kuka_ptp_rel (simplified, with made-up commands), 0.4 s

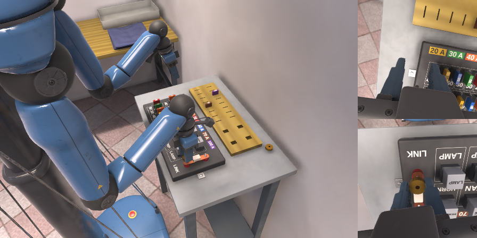R joints -24 -6 118 0 -112 -164, 360 -89 89, 0 0 -100, -14 99 0, 26. L joints 19 4 116 4 -109 -17, 466 331 147, 21 0 -98, 0 -100 0, 40. Torso joints 790. Base. Camera 188 -635 806, 20 70 -69, 94 -34 -7

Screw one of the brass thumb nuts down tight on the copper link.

R: PTP_REL {A1 -0.15, A2 0.30, A3 -0.66, A4 -0.12, A5 0.02, A6 -0.83}
R: GRIP(17.7)
L: PTP_REL {A1 0.02, A2 0.03, A3 -0.07, A4 0.01, A5 0.02, A6 -0.02}
